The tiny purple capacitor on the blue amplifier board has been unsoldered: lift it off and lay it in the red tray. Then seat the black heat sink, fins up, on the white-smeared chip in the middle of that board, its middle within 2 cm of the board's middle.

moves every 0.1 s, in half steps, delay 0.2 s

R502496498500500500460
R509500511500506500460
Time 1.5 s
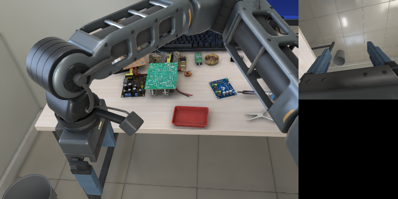C543 R462614333500600500486500401094e530569391

R519506528500514500460
R530510543500524500500
R534512554500532500460
R538514558500538500460
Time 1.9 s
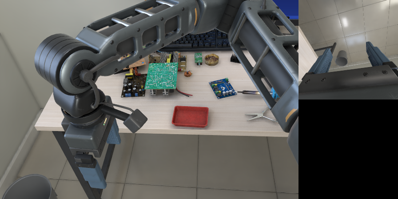C543 R464615337500600500479500402085e533570392

R538514558500540500460
R536514558500540500460
R536514558500538500460
R538514558502538500500
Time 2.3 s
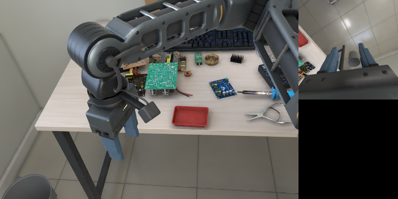C543 R472619349500600500453500412049e548573394

R538514556502540500500
R536514556500540500500
R536514558500538500500
R538514558500538500500
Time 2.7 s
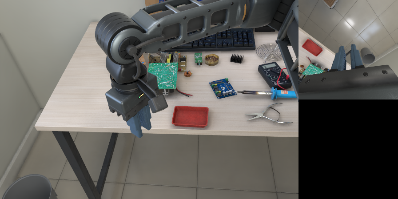C543 R479623362500600500429500430014e562575394

R538514558500538500500
R538514558500538498500
R536514558500538498500
R536514558502540500500
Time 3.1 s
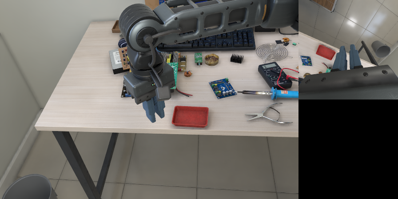C543 R487627375500600500412500453013e574577393

R538514556502540500500
R538514556500538500500
R536514558500538500500
R538514558502538500500
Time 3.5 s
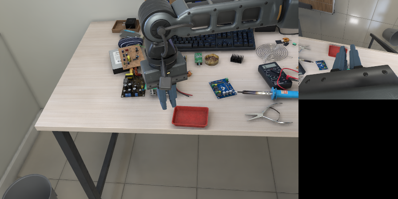C543 R495630388500600500402500480013e584579390

R538514556502538500500
R538514556500538500500
R536514558500540500500
R536514558500540500500
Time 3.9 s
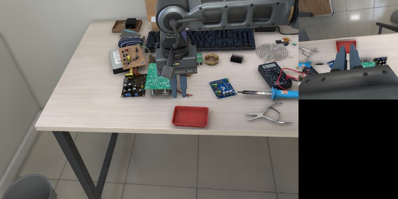C543 R502634401500600500400500509013e591581388

R536514558502538500500
R538514558502538500500
R538514556500538500500
R538514556500538500500
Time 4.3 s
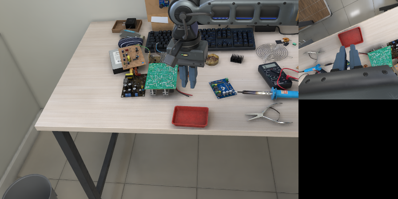C543 R510638414500600500407500537013e596583386

R536514556502540498500
R536516556502540498500
R536518556500538500500
R536520556500538500500
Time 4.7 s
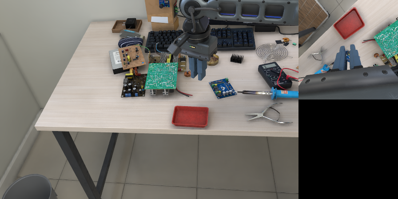C543 R518642427500600500422500563013e598585385

R536520556502538500500
R534522556502538500500
R536524554502538500500
R535526552502538500500
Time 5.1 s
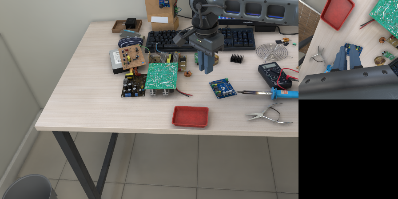C543 R525647439500600500443500582013e598587385

R535530552500540500500
R531534550500540498500
R529538547502538498500
R526540541502534500500
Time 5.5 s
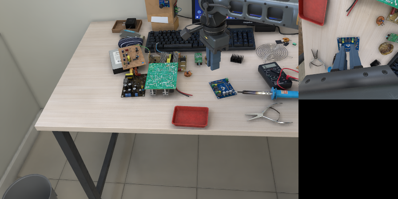C543 R532654451500600499470501595013e596591386

R523540533502530500500
R516532522502522500500
R511522511500512500500
R506510505500506500500
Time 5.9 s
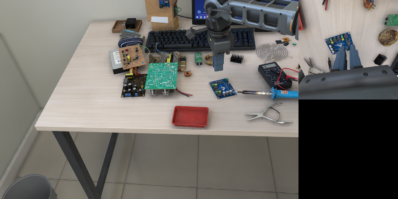C543 R537663460500600500494500600013e592596388

R502500500
hold
hold
R502496498
hold
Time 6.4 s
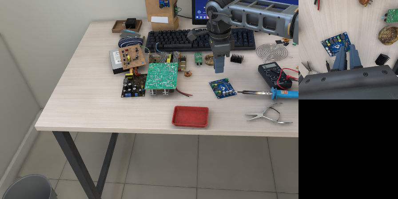C543 R538665461500600500498500600013e591598388

R502494496
R502492496
hold
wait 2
R505508494
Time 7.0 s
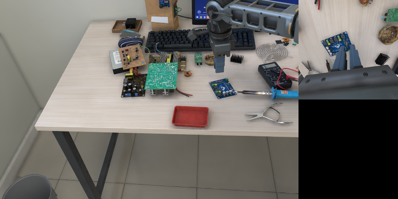C543 R538665461500600500498500600013e591597388

R509520493502502500500
R509532491502504500500
R507538493500506500500
R505538492
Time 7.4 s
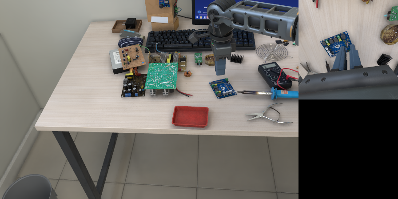C543 R539668460500600500499500600013e592599387

R502530496
R502520498
R500512498
hold
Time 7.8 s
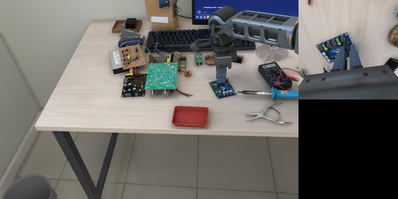C543 R540676459500600500501500600013e592603387

R502498498
R502496498502500500487
hold
hold
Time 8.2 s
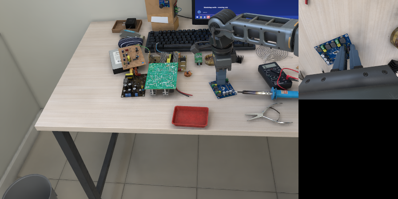C543 R540678459500600500501500600013e592604387

hold
hold
hold
hold
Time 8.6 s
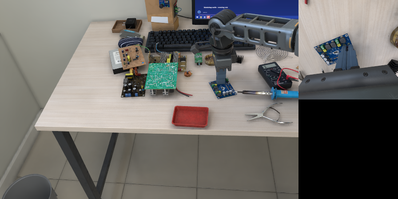C543 R540678459500600501501499600005e592604386

hold
R500476498
R497458494
R483444474500492500500
R465444450498482500500e519478494
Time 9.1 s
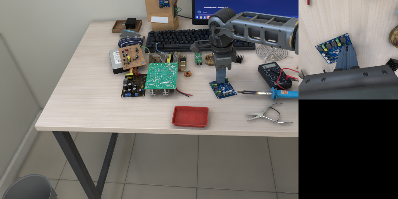C543 R539675459500600501501499600004e592603387

R451454432498478500500
R442472421498476500500
R439486417500476500500
R441492417500476502500
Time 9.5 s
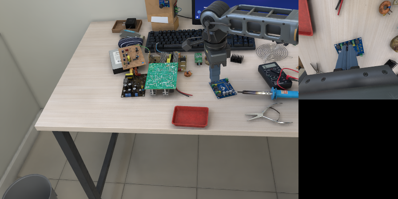C543 R531666448500600500489500599004e596598386

R442496419498476502500
R444498424498476500500
R451502432498480500500
R458506443500482500500
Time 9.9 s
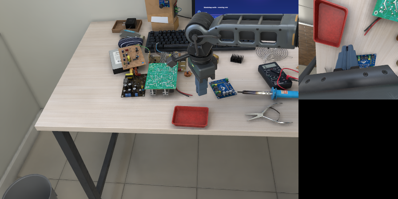C543 R518665431500600500471500596004e596597385

R468514456500486502500
R477518467498490502500e492522501
R488516481
R495514489500498500500
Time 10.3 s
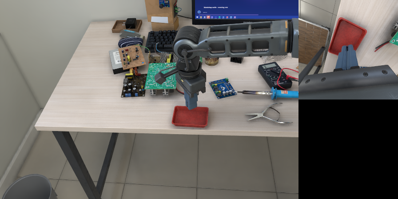C543 R510668420500600500459500591004e593598387

hold
hold
hold
hold
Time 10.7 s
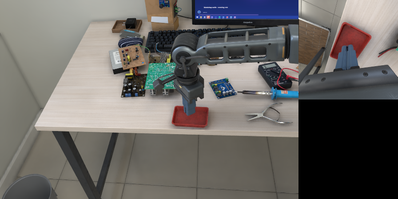C543 R509671418500600499458501591004e592601387

R502508500
R500518498
R500524498502500500500
R502522498
R502518498
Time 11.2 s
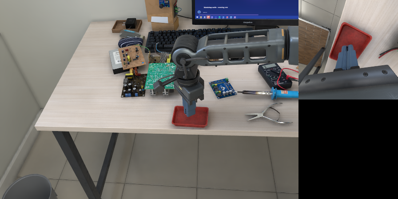C543 R508673418500600499458501591004e592602387

R502512498500500500510
R500504500500500500509
hold
hold
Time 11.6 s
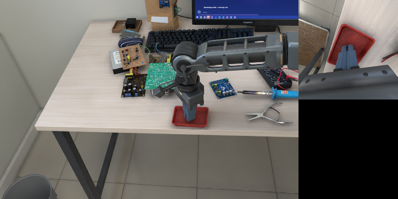C543 R509678418500600500458500591004e592605386

hold
hold
R502496498
hold
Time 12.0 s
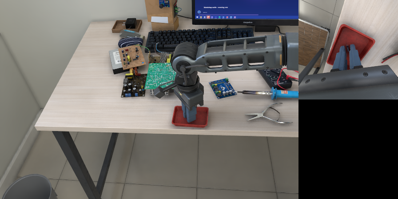C543 R508678419500600500458500591013e592605387

hold
R502476498
R506454503502500500540
R520440524502494498540
R537440546500488496540
R553450566502482496540
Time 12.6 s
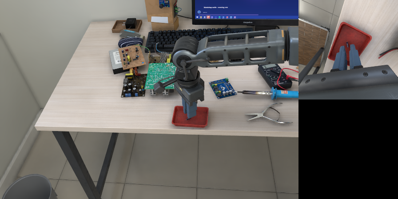C543 R509672420500600501458499591013e592602387

R562468577505478494540
R566484582505476492534e508488497
R565492583505476492500
R565496583505476494500
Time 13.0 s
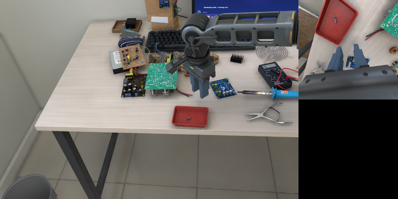C543 R520663434504600503445500584035e595594386

R565496585507476495500
R567496584507476495500
R565496583507476495500
R565496585507476495500
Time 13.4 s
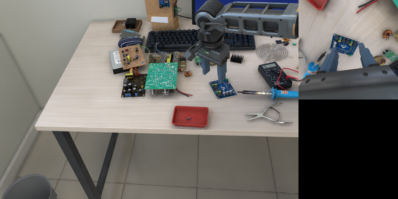C543 R534663453507599507431500572055e595593386

R565498585509476495500
R564500581509476495500
R560502577509478495500
R553506568506480497500
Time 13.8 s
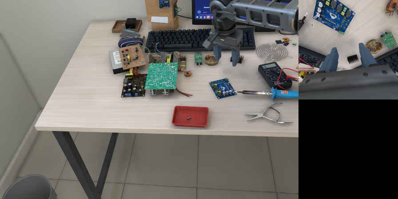C543 R548663472509599513419500559055e592593388

R542512557506484497500
R532518544504488496500
R523522531504492498500
R514520518
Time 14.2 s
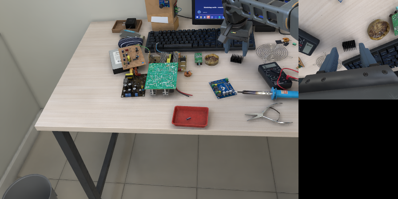C543 R558666486510598518412500548055e585596390

R507514509
hold
R502500500
hold
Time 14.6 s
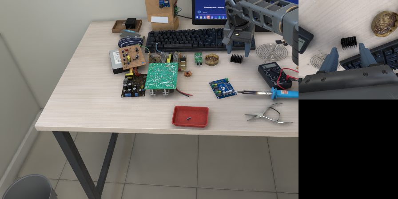C543 R561670489509598519411499545055e579599392

hold
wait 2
R498504498
R496510500500502498500
R496516502
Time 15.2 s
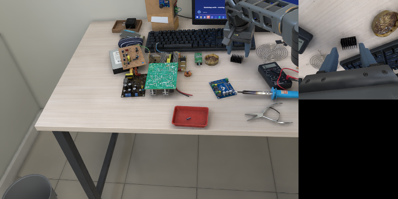C543 R561670490509598520411499546055e579600392

R500514502
R504512500
R502506500
hold
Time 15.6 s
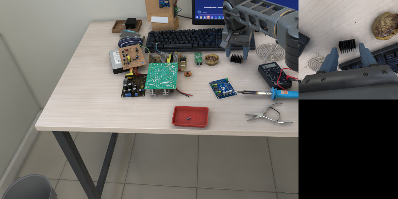C543 R560674490510598519411500546055e576602392

hold
R502496498500500500482
hold
hold
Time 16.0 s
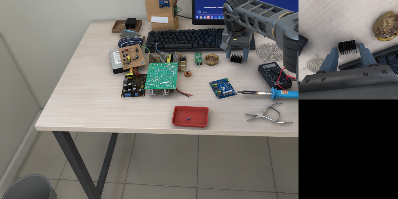C543 R560675490510598520411500546055e575603392

hold
hold
hold
hold
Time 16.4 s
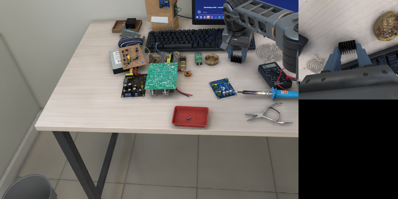C543 R561675490511598519411500546042e575603392

hold
R500480496
R497464492500504500500
R492454477500516500500
R484458462500526502500
R479466451500532502500
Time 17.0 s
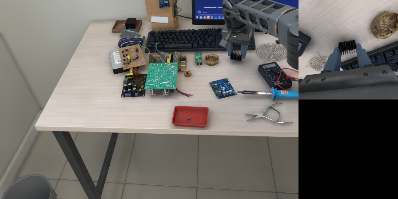C543 R560671489511598519413500549042e577601392

R476476445498536500500
R474484443498538500500
R474488443500536500500e527496489
R474494441500536500500e521500494
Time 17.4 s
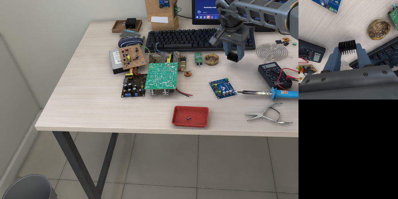C543 R555665479515598516427501568042e586595390

R474496441500536500500
R472496441500536500500
R474496443500536502500
R474502443498536502500
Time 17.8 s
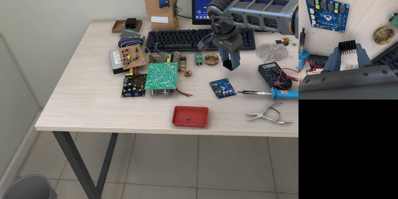C543 R549665467519597511448500585042e591594388

R476506445498536500500
R477512453500530500500
R484516462500524500500
R490516477500514500500
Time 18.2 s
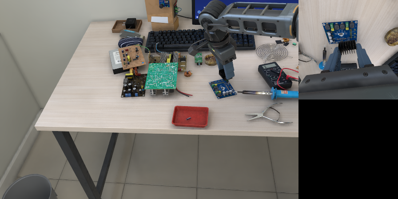C543 R543666455521598506472501596042e593593387

R495514489500506500500
R500506496
hold
R502496498
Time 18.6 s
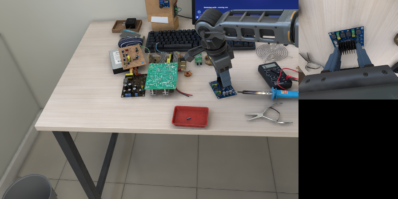C543 R541670451522598504481501598042e593596387

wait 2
R502500498
R502506498
R502510498502500500500
R502508498
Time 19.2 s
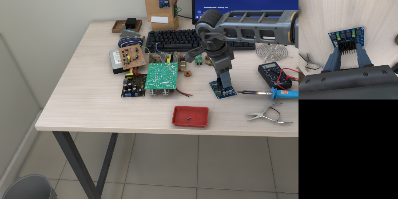C543 R541671451522598504481501598042e593596387

R500506498
R496504498
R496502496
R498500496
